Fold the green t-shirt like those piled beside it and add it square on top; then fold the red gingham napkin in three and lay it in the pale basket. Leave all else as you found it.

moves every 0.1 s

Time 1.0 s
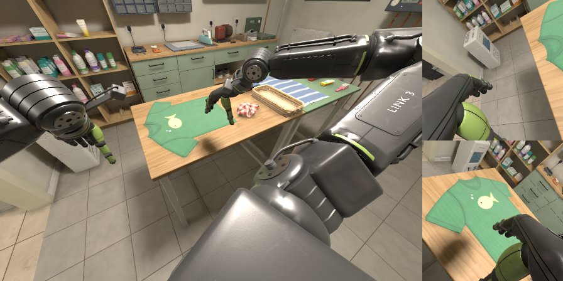C545 R511580366501600499424501565096t515488623i521606624m504606625r487607622l472604602e595517316 L426578323501600499576499435096t515512623i521394624m504394625r487393622l472396602e401544243 E450545

R500499499 L500499499
B501497498
B502491493
B504481487
B505472481
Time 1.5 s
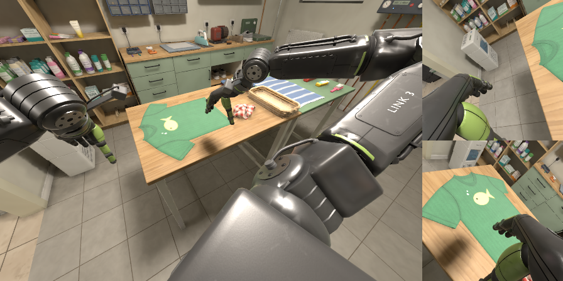C545 R511580367501600500424501565096t515488623i521606624m504606625r487607622l472604602e594517316 L426578323501600499576499435096t515512623i521394624m504394625r487393622l472396602e401544243 E450545

B507463475
B508456470
B509451466
B509447464
B510444462
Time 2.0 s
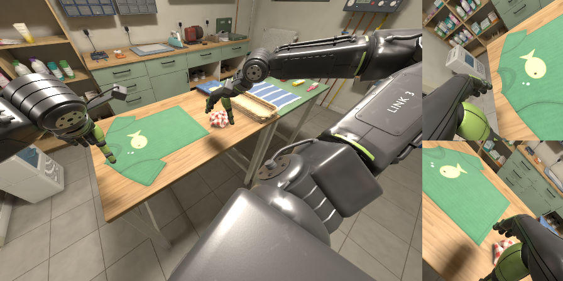C545 R511580367501600499424501565096t515488623i521606624m504606625r487607622l472604602e592517314 L426578323501600499576499435096t515512623i521394624m504394625r487393622l472396602e400544240 E450545

B510444461
B510444461
B509446463
B508450466
B508456470
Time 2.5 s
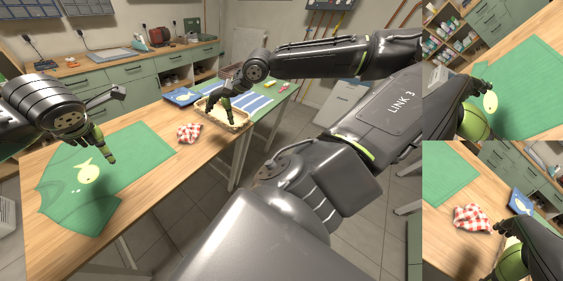C545 R511580366501600499424501565096t515488623i521606624m504606625r487607622l472604602e592517313 L426578322500600499576499435096t515512623i521394624m504394625r487393622l472396602e399544239 E450545

B507463474
B506470479
B504479485
B503488492
hold
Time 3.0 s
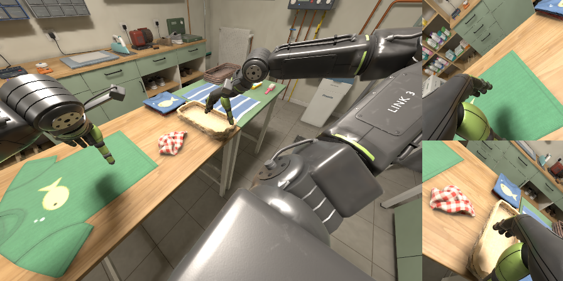C545 R511580366501600499424501565096t515488623i521606624m504606625r487607622l472604602e594517314 L425578322500600499576499435096t515512623i521394624m504394625r487393622l472396602e400544242 E450545

hold
hold
hold
hold
hold
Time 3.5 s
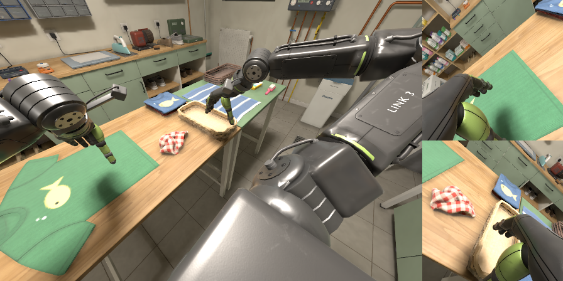C545 R511580366501600499424501565096t515488623i521606624m504606625r487607622l472604602e595517315 L426578323501600499576499435096t515512623i521394624m504394625r487393622l472396602e401544244 E450545

hold
hold
E501500
L500499499 E514500
E541500
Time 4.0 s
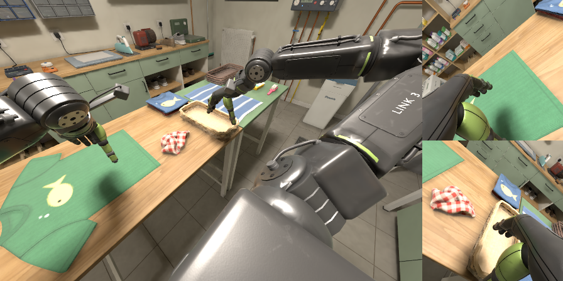C545 R515580366501600499426501567096t515488623i521606624m504606625r487607622l472604602e597517313 L429578325501600499574499432096t515512623i521394624m504394625r487393622l472396602e401544247 E452545

E574500
E601500
E612500
E603500
E576500
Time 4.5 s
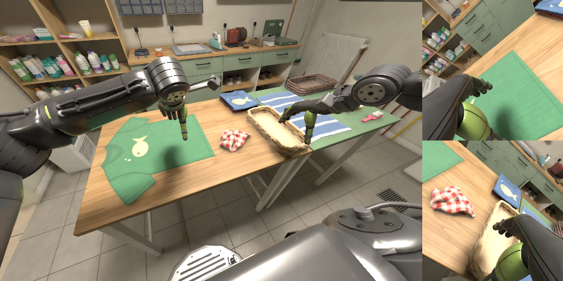C545 R579580343500600499469501595096t515488623i521606624m504606625r487607622l472604602e624517255 L484578350500600499530499405096t515512623i521394624m504394625r487393622l472396602e421544296 E482545

hold
hold
hold
hold
hold
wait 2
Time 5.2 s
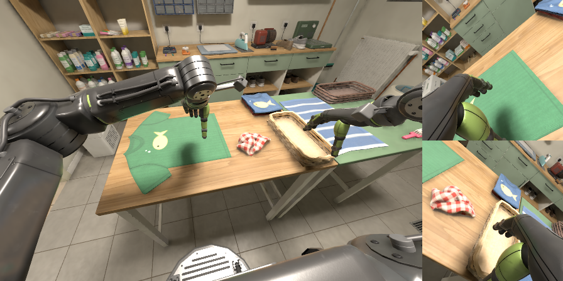C545 R590580334500600499479501598096t515488623i521606624m504606625r487607622l472604602e625517243 L496578352500600499520499402096t515512623i521394624m504394625r487393622l472396602e427544304 E488545

L491499501
L482499503r500503500l500502501
L473500506t500491502i500505501m500503500
L466500508t500496501i500504501m500505500r500504500l500502501
L461501510t500497501i500504501m500505500r500503500l500501501
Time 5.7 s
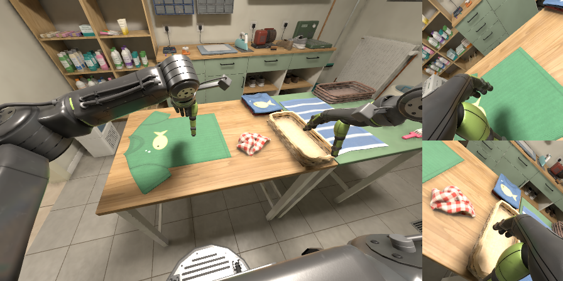C545 R590580334500600499479501598096t515488623i521606624m504606625r487607622l472604602e625517243 L485579355500600499520499402094t515506625i521398625m504397625r488397622l472398603e419545301 E488545

L458502511t500494501i500504501m500501500r500505500l500504502
L458503512501500500500t500481503i500510502m500503501e472504486
L458504513t500497500i500504500m500505500r500505500l500501501e476503487
L460504513t500502498i500501499e478505487
L461505513t500506498i500499499m500504500r500505500l500505502e481506488
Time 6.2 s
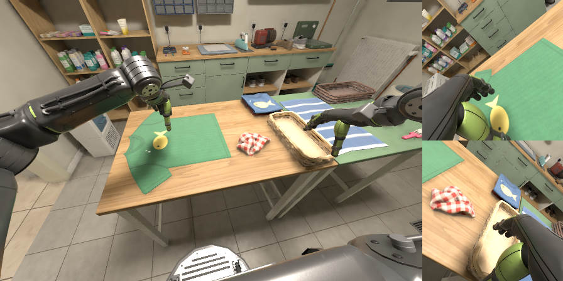C545 R590580334500600499479501598096t515488623i521606624m504606625r487607622l472604602e625517243 L463581362500600500520500402080t515499625i521405626m504403625r488403622l472400605e405548294 E488545

L462507513t500500499i500502499m500505500e485506490
L463507514t500494501i500503500m500502500r500505500l501506503e486506490
L464507514t500482501i500509501m500505500
L465507514t500497500i500505500m500505500r500505500l500504502
L466509515t500502499
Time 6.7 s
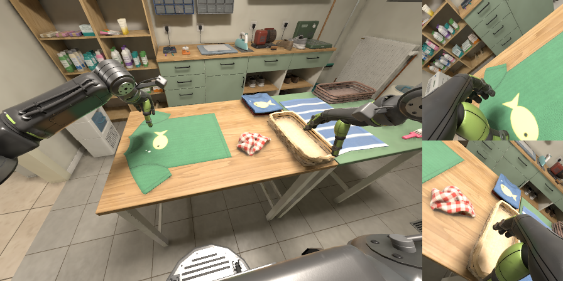C545 R590580334500600499479501598096t515488623i521606624m504606625r487607622l472604602e625517243 L443585370500600499520499402063t515489626i521413626m504409625r488410622l472408608e397551289 E488545

L467509515t500503499i500501499m500505500r500505500l500505501
L468511515i500503500m500505500
L469515516t500497500i500505500m500505500r500504500l500504500
L470520516t500496500m500504500r500503500
L472524516i500505500m500505500r500505500l500504500
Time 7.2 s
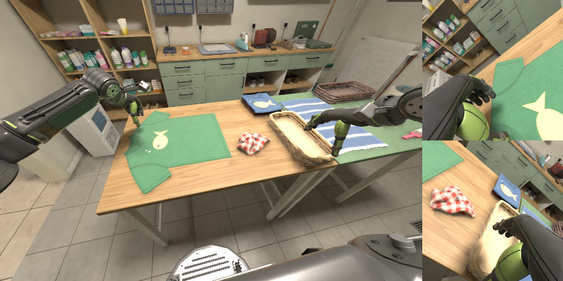C545 R590580334500600499479501598096t515488623i521606624m504606625r487607622l472604602e625517243 L426593380500600499520499402059t515491625i521417625m504417626r488416622l472415609e395556288 E488545

L475525516t500496500
L479523514t500496500e505508504
L484518510t500495500i500503500m500502500e504503504
L489513507t500487498i500508499m500504499e504503504
L494506503t500499500i500499500m499500500e502504501
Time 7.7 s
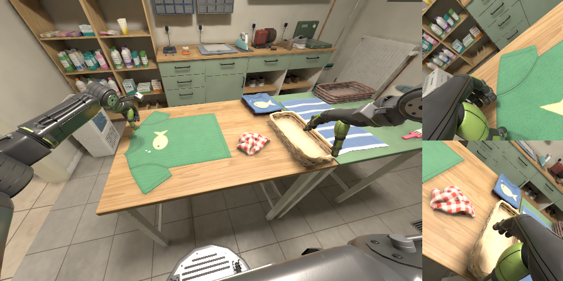C545 R590580334500600499479501598096t515488623i521606624m504606625r487607622l472604602e625517243 L415605387500600499520499402045t515483624i521424625m504422625r488420622l472418609e398560289 E488545

Lt500503500i500497500m500499500
hold
hold
hold
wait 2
L499498498
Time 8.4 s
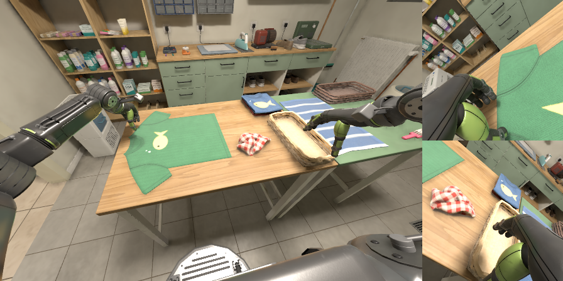C545 R590580334500600499479501598096t515488623i521606624m504606625r487607622l472604602e625517243 L415606387500600500520500402049t515485624i521421625m504421625r488420622l472418609e398561289 E488545

hold
hold
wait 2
R500499501
R501499503501500501500e503507503
R501500505e506511504
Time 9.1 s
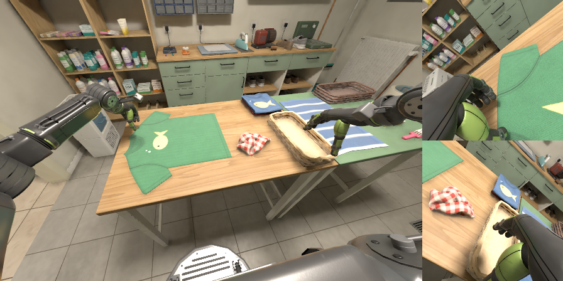C545 R590580336499600500479500598096t515488623i521606624m504606625r487607622l472604602e626518243 L415606387500600500520500402049t515485624i521421625m504421625r488420622l472418609e398561289 E488545

R501501508501500501500e507513507
R501502512501501502500e509518510
R501502515502501503500e510523513
R501503517502500503500e510525515
R500504519502500503500e509527518
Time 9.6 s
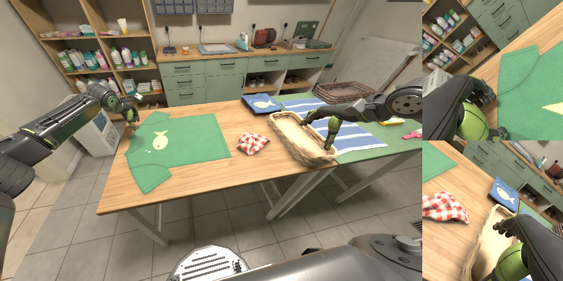C545 R591582344494600502480497598096t515488623i521606624m504606625r487607622l472604602e631529250 L415605387500600500520500402049t515485624i521421625m504421625r488420622l472418609e398561289 E488545

R498506522502501503500e508531522
R496506525502501503500e506533526
R493507527501501503500e503534530
R490508529501501503500e500534533
R486508531501500502500
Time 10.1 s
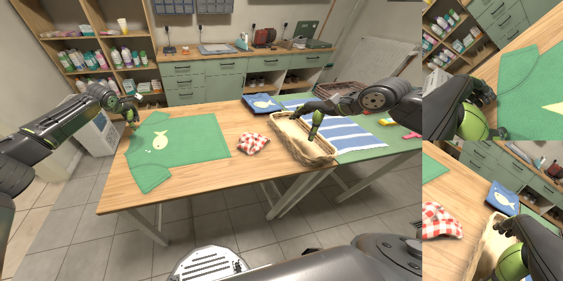C545 R588587360488599505482493598096t515488623i521606624m504606625r487607622l472604602e633547265 L415605387500600500520500402049t515485624i521421625m504421625r488420622l472418609e398561289 E488545

R482507532501500502500 L499498499
R477507532500501502500e487532542
R472506532499501502500e482527543
R467504532e477525544
R464503531499499500500
